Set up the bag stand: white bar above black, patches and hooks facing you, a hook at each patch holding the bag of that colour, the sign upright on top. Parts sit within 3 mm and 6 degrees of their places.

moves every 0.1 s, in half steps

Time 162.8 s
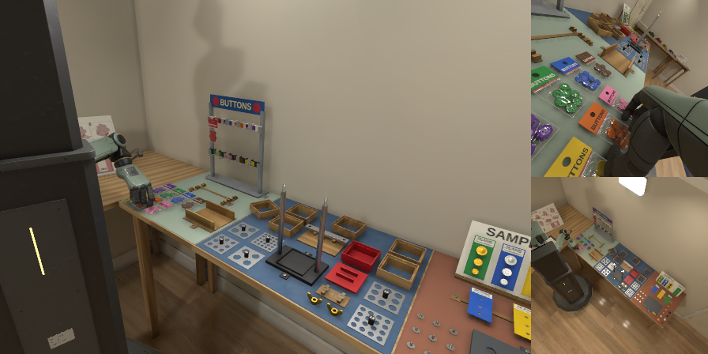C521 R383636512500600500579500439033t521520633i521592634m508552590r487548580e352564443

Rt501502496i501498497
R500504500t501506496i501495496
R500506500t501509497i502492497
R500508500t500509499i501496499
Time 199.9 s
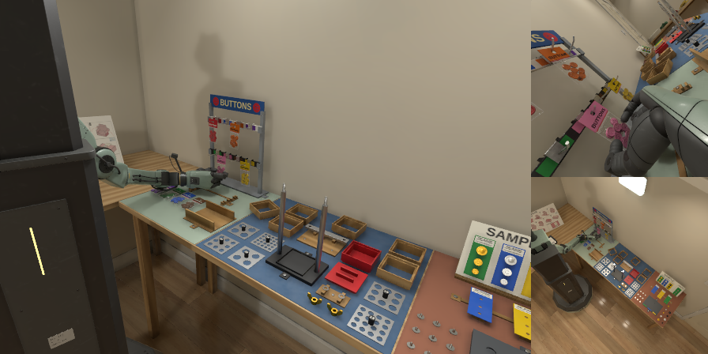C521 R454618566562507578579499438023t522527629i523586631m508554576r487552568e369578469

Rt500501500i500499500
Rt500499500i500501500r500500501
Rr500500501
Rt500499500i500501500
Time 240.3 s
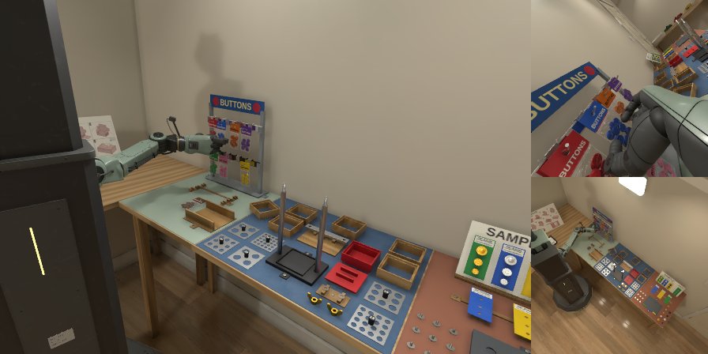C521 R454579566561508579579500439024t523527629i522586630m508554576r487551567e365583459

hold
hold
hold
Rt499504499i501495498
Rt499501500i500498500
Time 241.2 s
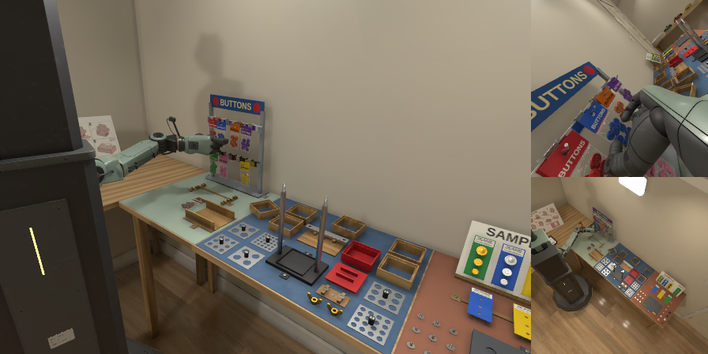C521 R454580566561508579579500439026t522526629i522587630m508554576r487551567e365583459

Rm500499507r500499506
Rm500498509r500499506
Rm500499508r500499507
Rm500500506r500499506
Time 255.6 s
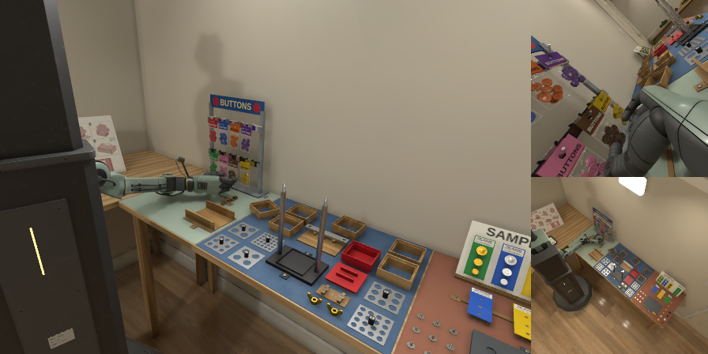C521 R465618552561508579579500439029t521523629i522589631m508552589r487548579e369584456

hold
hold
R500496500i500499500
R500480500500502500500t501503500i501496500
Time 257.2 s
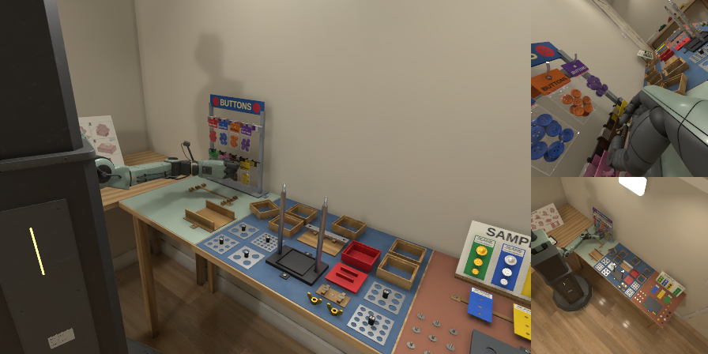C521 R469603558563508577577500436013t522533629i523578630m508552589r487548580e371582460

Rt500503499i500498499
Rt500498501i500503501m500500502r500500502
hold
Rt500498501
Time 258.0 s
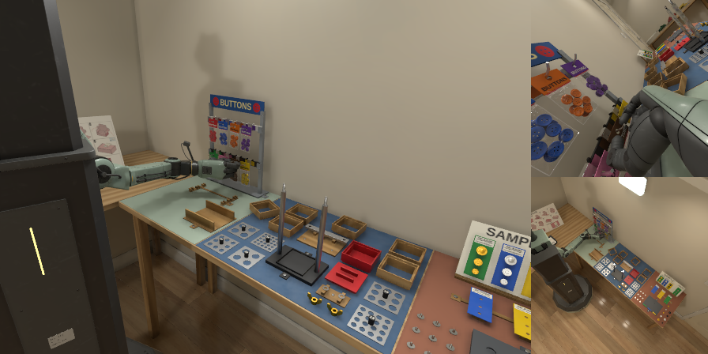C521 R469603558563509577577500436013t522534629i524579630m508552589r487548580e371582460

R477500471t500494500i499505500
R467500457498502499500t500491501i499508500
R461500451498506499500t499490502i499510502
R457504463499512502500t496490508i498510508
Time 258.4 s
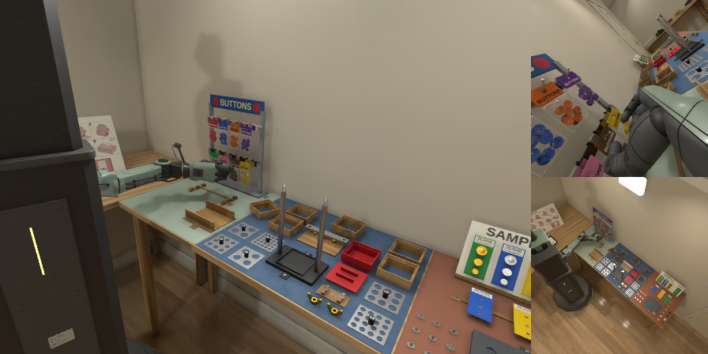C521 R461604548566510575575500434028t522523630i522589632m508552589r487548580e365586450

R451508480498518504500t496490513i497510513
R438512496496522503500t498491514i498506513
R429514509496522503500t500495510
R440510513498518504500i500503505
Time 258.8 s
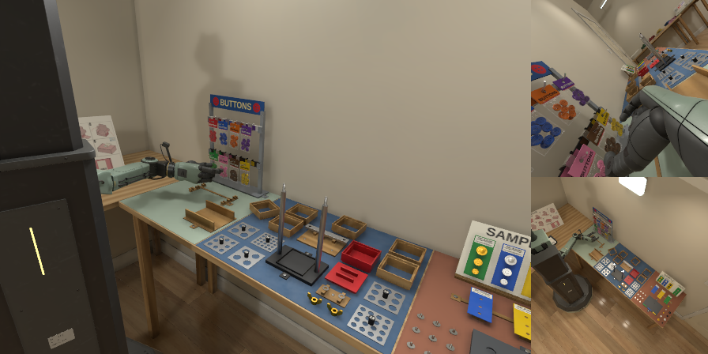C521 R448607547576513564564500423043t519513646i519598647m508552589r487548580e361586453

R459504512499512502500t501498502i500503502
R480502507t500499500
R496500503500502500500t500499500
Rt500499500
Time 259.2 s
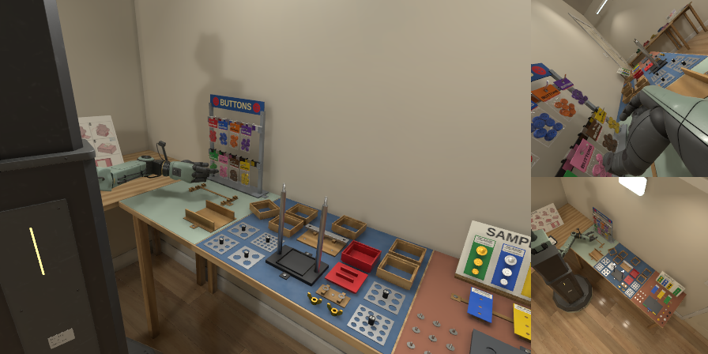C521 R444607548579514560561500421046t519512647i519601648m508552589r487548580e360585457

R500500500
R498500499
R491492488
R481482476
R469472460
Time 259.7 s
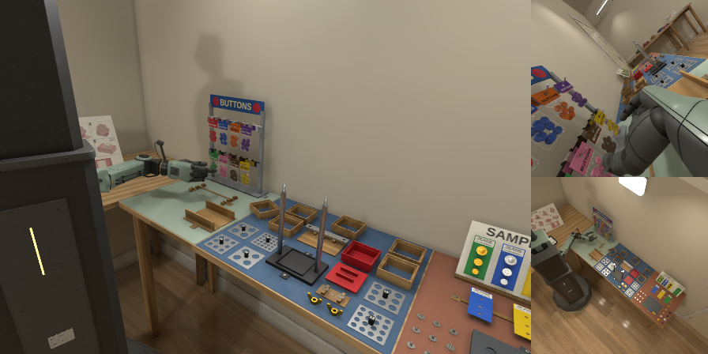C521 R442605545579514560561500421046t520511647i519601648m508552589r487548580e359586453

R462466449
R459462446
R462462449
R469472460
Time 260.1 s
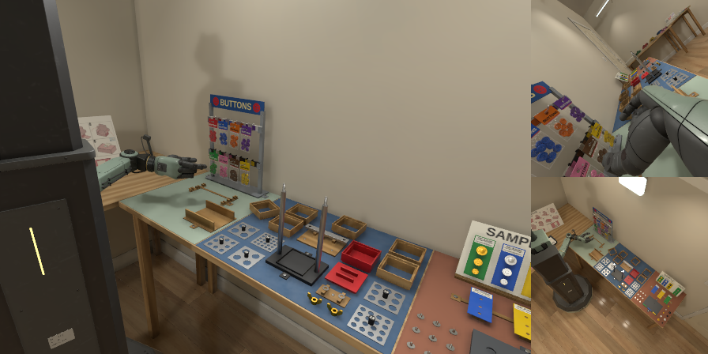C521 R433597534578515560561500421046t520511647i519601648m508552589r487548580e354590439

R480482473
R491490488
R497496496
hold
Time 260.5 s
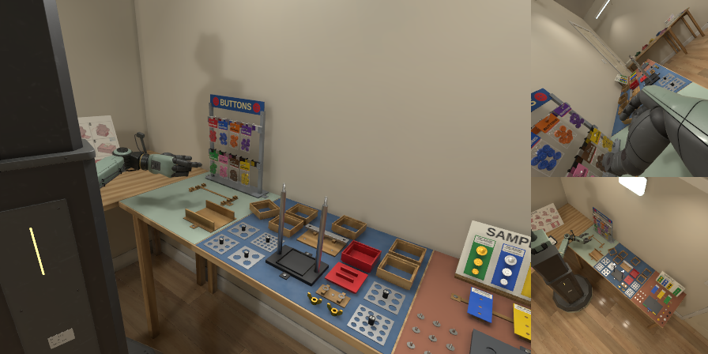C521 R431595530579514560561500421046t520511647i519601648m508552589r487548580e353590435

hold
hold
hold
hold
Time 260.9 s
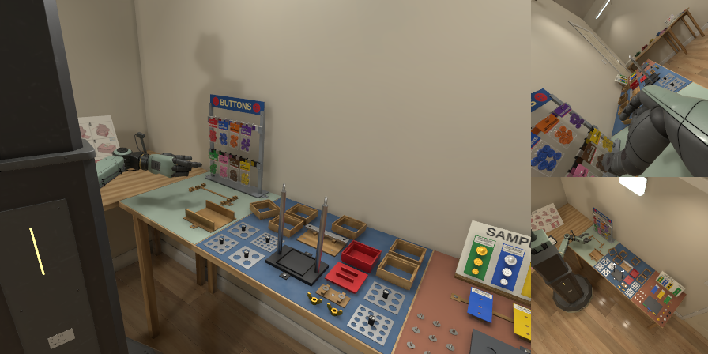C521 R431595530579514560561500421046t520511647i519601648m508552589r487548580e353590435

hold
hold
hold
hold
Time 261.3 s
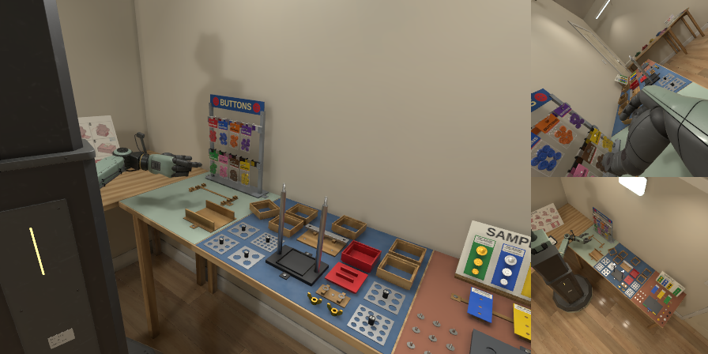C521 R431595530579514560561500421046t520511647i519601648m508552589r487548580e353590435

done
